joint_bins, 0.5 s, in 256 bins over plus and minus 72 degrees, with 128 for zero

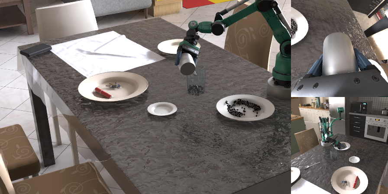R joints 39 33 122 49 86 48, 388 -144 150, 53 54 -65, 83 -17 54, 62. Camera 1202 1375 884, -35 -82 -45, -91 41 -5

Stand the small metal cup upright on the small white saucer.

107 132 118 92 108 137 176
